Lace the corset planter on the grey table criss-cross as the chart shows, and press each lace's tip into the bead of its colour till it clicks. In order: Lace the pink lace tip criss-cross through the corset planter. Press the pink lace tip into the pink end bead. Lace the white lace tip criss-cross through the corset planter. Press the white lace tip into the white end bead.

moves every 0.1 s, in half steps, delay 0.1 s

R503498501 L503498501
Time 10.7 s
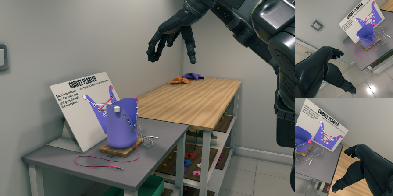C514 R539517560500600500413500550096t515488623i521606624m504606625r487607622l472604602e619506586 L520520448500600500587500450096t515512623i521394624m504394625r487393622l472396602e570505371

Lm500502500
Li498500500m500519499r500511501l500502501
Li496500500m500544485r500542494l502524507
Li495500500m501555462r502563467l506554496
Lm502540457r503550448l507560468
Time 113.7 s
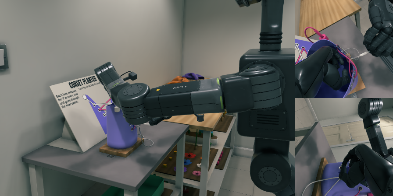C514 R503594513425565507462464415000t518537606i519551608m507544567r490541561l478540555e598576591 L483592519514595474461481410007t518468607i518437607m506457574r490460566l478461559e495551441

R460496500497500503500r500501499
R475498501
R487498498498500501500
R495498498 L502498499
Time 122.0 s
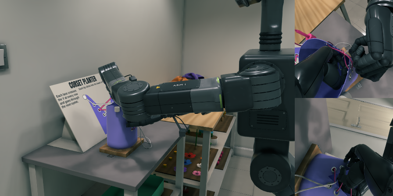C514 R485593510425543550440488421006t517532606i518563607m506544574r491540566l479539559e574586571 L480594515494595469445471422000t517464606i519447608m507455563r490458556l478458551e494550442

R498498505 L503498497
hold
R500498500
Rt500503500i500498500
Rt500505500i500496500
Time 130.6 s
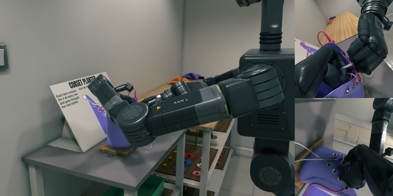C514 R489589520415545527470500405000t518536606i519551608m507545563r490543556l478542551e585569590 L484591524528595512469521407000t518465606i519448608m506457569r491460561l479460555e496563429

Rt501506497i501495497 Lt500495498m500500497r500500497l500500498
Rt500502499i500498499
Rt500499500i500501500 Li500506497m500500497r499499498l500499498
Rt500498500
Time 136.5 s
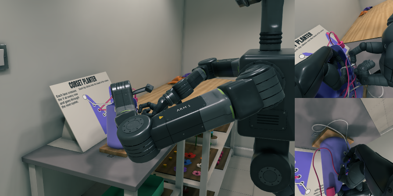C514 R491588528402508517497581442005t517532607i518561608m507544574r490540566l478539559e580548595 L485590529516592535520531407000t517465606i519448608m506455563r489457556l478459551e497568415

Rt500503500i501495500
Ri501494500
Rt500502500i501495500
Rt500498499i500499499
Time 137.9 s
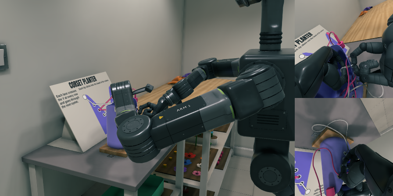C514 R491588528402508517497581442000t517537606i519552608m507544567r491541559l479540554e580548595 L485589529516592535520531407000t517465606i519448608m506455563r489457556l478459551e497568415

Rr499501499 Lt501498499i500499498m500501504r500500503l500500502
Lt501501500i499493500m500503506r500501504l501502506
Lt501502500i499491500m500501506r501502508l501502504
Li499492500l500501502
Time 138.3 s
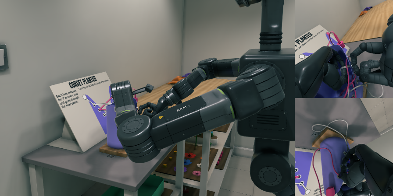C514 R491588528402508517497581442000t517537606i520552608m507545565r490542558l478541552e580548595 L485590529516592535520531407000t517465606i519446607m506457567r490458559l478459554e497568415

Lt500502500i499496500m500500502r500501504l500500502
Li500499500m500500502r500500502
Lm500500502
R506498500 L499492498m500500502r500500501l501500502
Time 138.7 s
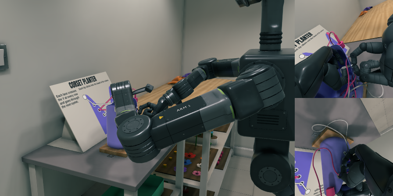C514 R491588528402508517497581442000t517537606i520552608m507545565r490542558l478541552e580548595 L485590529516592535520531407005t518468606i518438608m506457571r490460565l478461557e497568415

R513498502 L495484498m500500502
R527498503 L492476496496504501500m500500502
R541500507 L494478494491512503500
R555504506496502501500 L497482492484518503500
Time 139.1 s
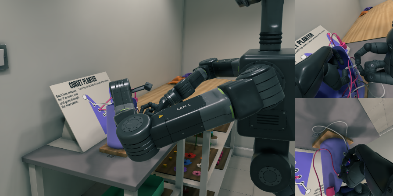C514 R493588528402508517497581442000t517537606i520552608m507545565r490542558l478541552e582548595 L484587529516593534519531407006t518468606i518438608m506457573r490460566l479461559e496566416

R566508500489504506500 L499486490479524506500
R567516491480508509500 L500488489475528507500
R561522480472514512500e544560499 L502488489475528507500
R552526473469516515500t502504498 L502488487475528507500
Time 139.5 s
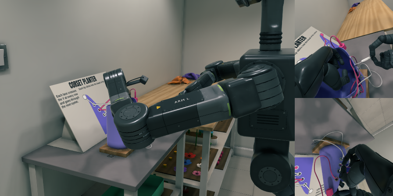C514 R506590529402507519493576436000t517537606i520552608m507545565r490542558l478541552e591554598 L483585527517597518503518402006t518468606i518438608m506457574r490460566l479461559e494560421

R549528470467516516500i500497498 L500490487476530509500
R549528470467516516500i500496498 L500490487475530507500
R551526469467516516500 L502490489473530508500
R551526469467516516500t501505497m500500499r500501499l500501500 L502488489475528507500
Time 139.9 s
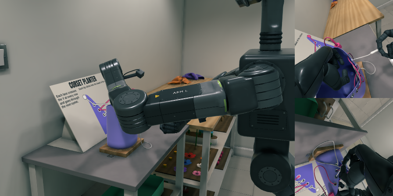C514 R516596524404503529478559422000t518537606i520552608m507545565r490542558l478541552e600569596 L483583524513599498482500402006t518468606i518438608m506457574r490460566l479461559e493553430

R549526470467516516500t500504498i500497498 L502490489476528509500
R530514470469518513500i501496498 L502490487477526508500
R500494470469520507500i501497498 L502490489479524506500
R464472470468522501500m500500501 L500492489479522506500
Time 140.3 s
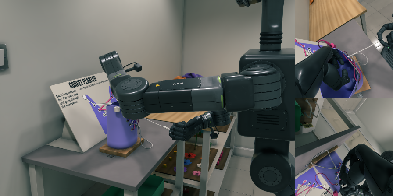C514 R525601518408502540463536414000t518537606i519552608m507545564r490543557l478542552e609583589 L483581521506598479464482409006t518468606i518438608m506457574r490460566l479461559e493546439

R439456471468522494500l501499500e417534451 L500494489480520505500
R424446472469522492500e398522447 L503494490483520506500i500499500
R422444473471522491500 L503494490485518505500
R429446472473520490500 L504492492487516505500
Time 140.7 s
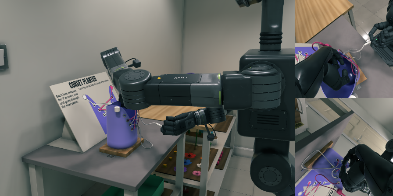C514 R514594513416514552450518415000t518537606i520552608m507545565r490543557l479541552e595591579 L483580518498594465452469418005t518468606i518438608m506457574r490460566l479461559e495542446

R436450476474518492500 L504494492487514505500
R444456480478516493500r500500501 L502494493489514504500
R452464483481514494500 L502496495491512503500
R460470484483512495500 L502496495492508503500
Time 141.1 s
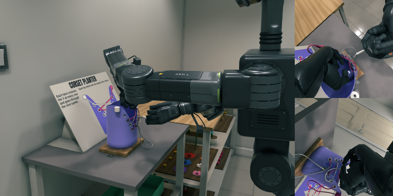C514 R501585509425529559440507420000t518537606i520552608m507545565r490543558l479541552e578592567 L483579517491590457444460427006t518468606i518438608m506457574r490460566l479461559e496539451

R468474488486510497500 L503496497492506503500
R476480492490508497500 L502496495494506502500
R483486495493504498500
R490490497 L501498497498502501500
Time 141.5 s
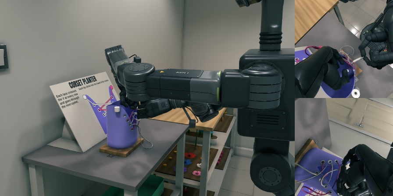C514 R494581507431538561434501425000t518537606i520552608m507545565r490543558l479541552e571591560 L483579516488588453441456432006t518468606i518438608m506457574r490460566l479461559e497538453

L502498499
R501496497
hold
hold
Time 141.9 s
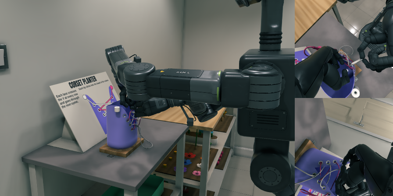C514 R492580507431539561434500425000t518537606i520552608m507545565r490543558l479541552e569591559 L483579516487587453441455433006t518468606i518438608m506457574r490460566l479461559e497537453

R499498503
R494498506
R486496514
R481496519499498498500
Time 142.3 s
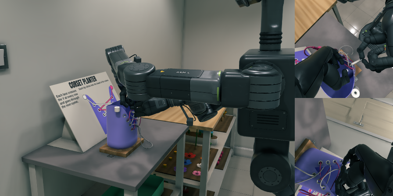C514 R492580507431539561434500425000t518537606i520552608m507545565r490543558l479541552e569591560 L483579516487587453441455433006t518468606i518438608m506457574r490460566l479461559e497538453

R481496519
R485496516497498499500
R489496510 L502502499
R494496506500498500500 L501506497
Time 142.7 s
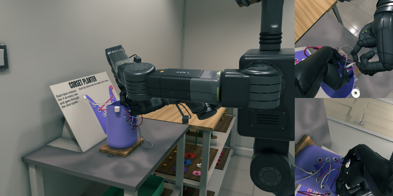C514 R488579511431540560435500424000t518537606i520552608m507545565r490543558l479541552e570589562 L483579516487587453441455433006t518468606i518438608m506457574r490460566l479461559e497538453

L501510497
L501512497
L502512499
L502508499
